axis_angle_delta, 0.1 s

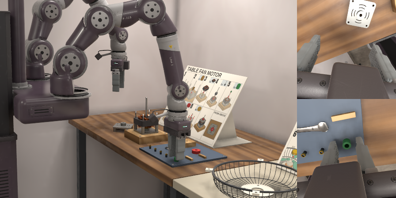R 385 -317 23, 0 -1 -100, 0 -100 1, 35. L 420 210 174, 0 0 -100, -60 -80 0, 94. Base. Camera -441 -1586 493, 48 86 -18, 87 -49 2

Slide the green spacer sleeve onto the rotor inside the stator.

right position: 0.0 0.0 0.0; rotation: -0.49 -0.79 -0.37 0.1; gripper: 0.0
left position: 0.0 0.0 0.0
base: 0.0 0.0 0.0
